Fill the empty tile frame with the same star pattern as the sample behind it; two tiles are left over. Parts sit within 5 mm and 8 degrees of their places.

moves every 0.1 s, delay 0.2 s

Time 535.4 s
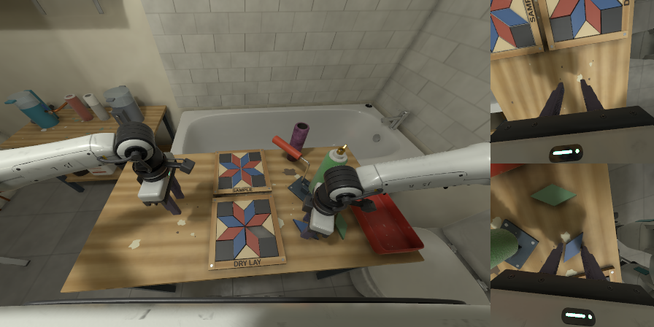C550 R547638298500600500464500407046e611534283 L445620309499600500507500400042e378549275 E500550

hold
hold
R499497500500500500495
R493486499500496500500e500498500
R485474498500492500500
R473472498500489500500
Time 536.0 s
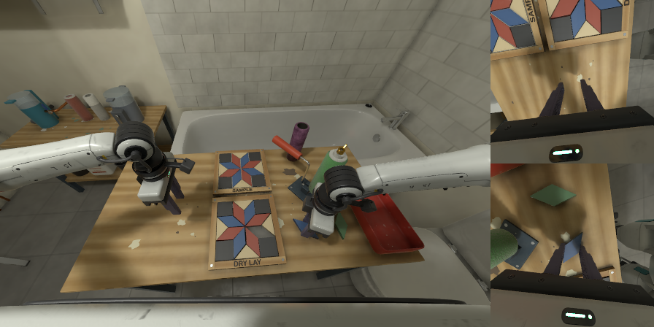C550 R546635298500600500467500406036e611534283 L444620309499600500507500400042e378549275 E500550

R461478497500486500500
R454490497500485500500
R451500497500485500500e455502529
R452507496499486501500e453505526 Le499497500
R456510496500487501500
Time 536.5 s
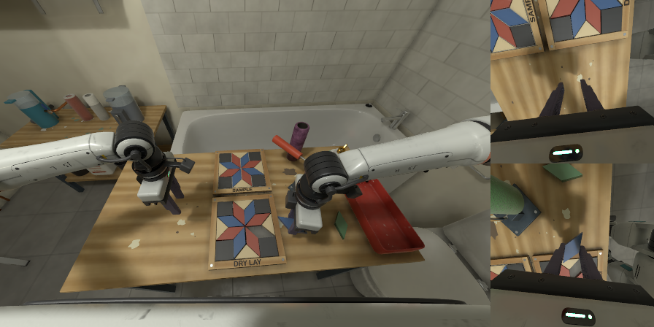C550 R528626296501600500489500401036e594531296 L444620309499600500507500400042e378549275 E500550

R466511497500490501500
R477510498500494501500
R489505499500497501500
R497501500
hold
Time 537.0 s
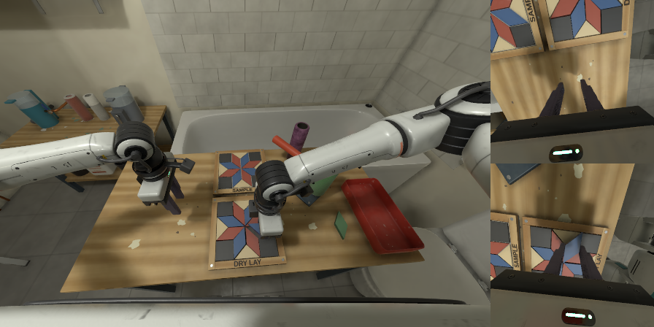C550 R509632294500600500508500400036e578535302 L445620309499600500507500400042e378548275 E500550

hold
R500504500
R500507501
R500508501
R500506500
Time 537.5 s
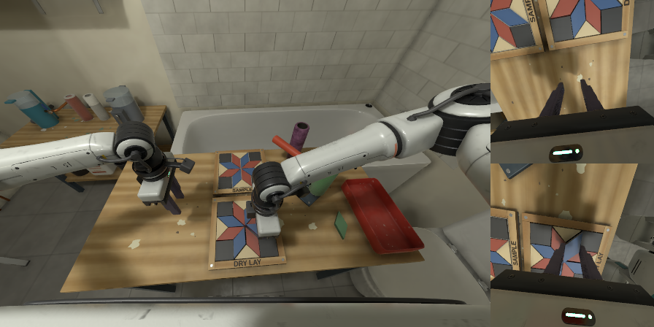C550 R509633295500600500508500400036e578536302 L444620309499600500507500400042e378548275 E500550

R500504500
R500503500
R500502500
hold
hold
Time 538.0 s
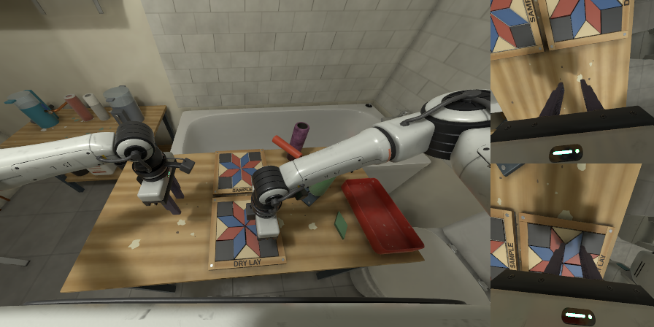C550 R509636295500600500508500400036e577538302 L444620309499600500507500400042e378548275 E500550

R500500500500500500510
R500500500500500500506
hold
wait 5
R501498500
R505490499
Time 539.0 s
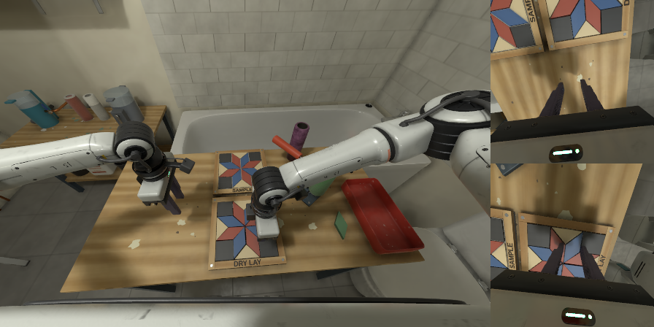C550 R509636295500600500508500400042e577538302 L444620309499600500507500400042e378548275 E500550

R512482498
R525480497
R538481496
R547483494e547483477
R551485493e550484470
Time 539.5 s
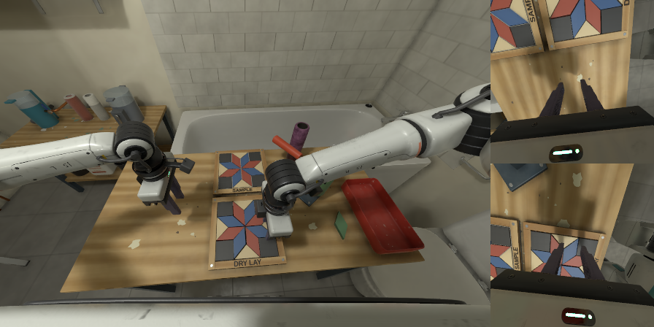C550 R520627294499600500508500400042e590532298 L445620309499600500507500400042e378548275 E500550

R552488493500500499500e549488465
R550490494e547491461
R541493496
R529496497
R515498498
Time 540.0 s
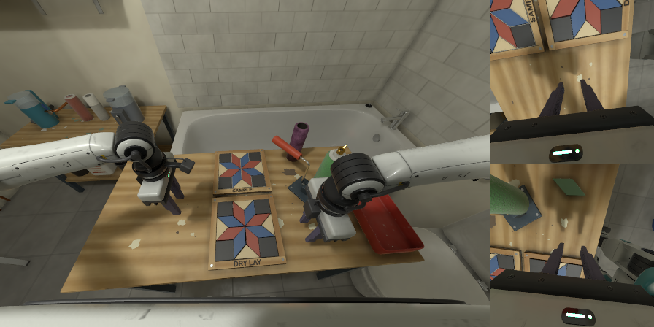C550 R547621290499600500508500400042e615526279 L444620309499600500507500400042e378548275 E500550

hold
hold
R500500500
hold
hold
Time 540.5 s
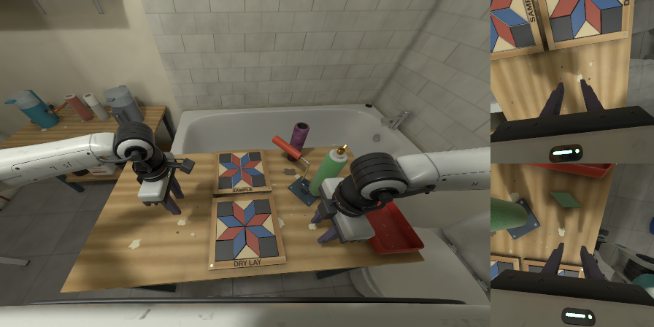C550 R550620290500600500508500400042e618526275 L444620309499600500507500400042e378548275 E500550

hold
hold
hold
hold
hold
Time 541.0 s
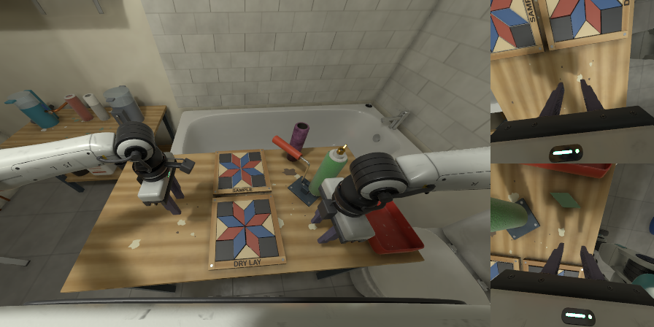C550 R550620290500600500508500400042e618526275 L444620309499600500507500400042e378548275 E500550

hold
hold
hold
hold
hold
